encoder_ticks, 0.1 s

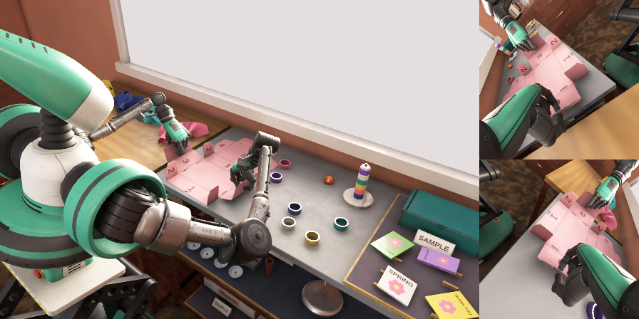R joints 58 33 -39 87 76 -92 -53, 534 -150 838, 0 -16 -99, 3 99 -16, 0, tips 18 37 105, 19 53 105, 7 45 63, -10 43 56, -22 41 51. L joints 54 33 -28 81 76 -96 -66, 548 195 832, 2 7 -100, 2 100 7, 0, tips 18 -37 106, 19 -54 105, 7 -45 63, -10 -43 56, -22 -42 51. Torso joints 200. Base. Camera -201 -716 1590, 65 52 -56, 63 -78 0
2707,2428,1607,3037,2907,999,1445,0,18,37,105,19,53,105,7,45,63,-10,43,56,-22,41,51,2660,2420,1728,2965,2916,957,1295,0,18,-37,106,19,-54,105,7,-45,63,-10,-43,56,-22,-42,51,200,0,0,2048

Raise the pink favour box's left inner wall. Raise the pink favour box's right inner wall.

2686,2438,1630,3035,2935,1016,1420,0,18,35,105,19,54,105,7,45,63,-10,43,56,-22,41,51,2653,2421,1739,2961,2929,959,1286,0,18,-36,106,19,-55,105,7,-45,63,-10,-42,56,-22,-41,51,200,0,0,2048
